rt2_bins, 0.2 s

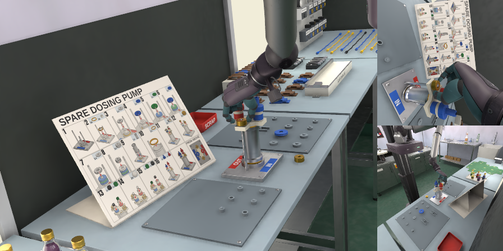R 492 49 965, 21 -46 -86, 91 42 0, 17, tips 15 24 124, 15 68 125, 7 45 63, -10 43 55, -22 42 50. Base. Camera -12 1119 1369, 50 -80 -32, -86 -49 -13

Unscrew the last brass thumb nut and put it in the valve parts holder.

0 128 127 127 129 128 65 212 128 128 128 128 128 128 128 128 128 128 128 128 128 128 128 128 128 128
